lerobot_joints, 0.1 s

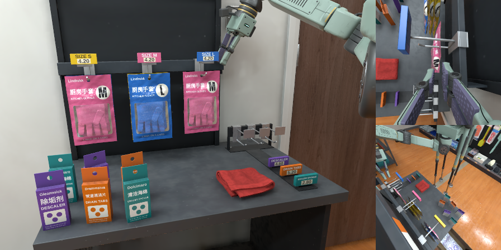R joints 57 98 -62 78 108 -96 128, 805 -84 1044, 23 39 -89, 97 -19 17, 14. Torso joints 603. Base. Camera 48 404 1056, 88 -41 -26, -43 -90 -2
{"j1.pos": 56.5, "j2.pos": 97.8, "j3.pos": -61.9, "j4.pos": 78.5, "j5.pos": 107.6, "j6.pos": -95.9, "j7.pos": 128.0, "grip.pos": 12, "t1.pos": 603.3, "forward.pos": 0.0, "left.pos": 0.0, "turn_left.pos": 0.0}

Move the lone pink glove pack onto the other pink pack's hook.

{"j1.pos": 56.7, "j2.pos": 97.8, "j3.pos": -61.9, "j4.pos": 78.9, "j5.pos": 107.2, "j6.pos": -95.6, "j7.pos": 128.1, "grip.pos": 12, "t1.pos": 603.4, "forward.pos": -0.2, "left.pos": 0.0, "turn_left.pos": 0.0}
